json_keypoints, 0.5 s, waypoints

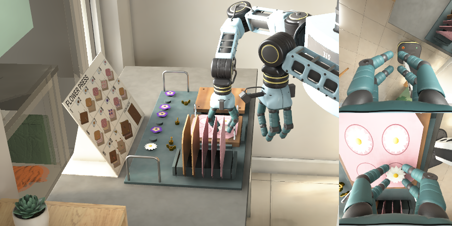R 340 -246 55, 0 0 -100, -90 43 0, 25, tips 18 -20 131, 19 21 131, -19 22 131, -19 -21 131. L 392 260 316, 0 0 -100, 0 -100 0, 8, tips 19 12 131, 19 -12 131, -19 -12 131, -19 12 131. Base. Camera 931 1372 1028, -21 -86 -47, -96 27 -5
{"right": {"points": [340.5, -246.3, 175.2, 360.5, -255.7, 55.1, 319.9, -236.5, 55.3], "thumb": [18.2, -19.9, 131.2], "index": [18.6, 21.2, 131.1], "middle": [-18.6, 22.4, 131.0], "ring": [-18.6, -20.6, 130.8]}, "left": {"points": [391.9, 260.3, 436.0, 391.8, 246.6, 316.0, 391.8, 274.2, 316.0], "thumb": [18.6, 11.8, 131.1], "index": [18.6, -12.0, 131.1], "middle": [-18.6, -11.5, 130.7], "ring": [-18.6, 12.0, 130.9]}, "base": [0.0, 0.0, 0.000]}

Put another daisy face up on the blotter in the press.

{"right": {"points": [340.3, -246.1, 173.2, 364.8, -257.9, 53.2, 315.6, -234.3, 53.2], "thumb": [18.2, -24.5, 131.3], "index": [18.6, 25.9, 131.3], "middle": [-18.6, 27.8, 131.1], "ring": [-18.6, -25.2, 131.0]}, "left": {"points": [391.4, 260.0, 436.2, 391.5, 246.6, 316.2, 391.4, 273.3, 316.2], "thumb": [18.6, 11.7, 131.1], "index": [18.6, -12.4, 131.2], "middle": [-18.6, -11.6, 131.2], "ring": [-18.6, 11.6, 131.2]}}
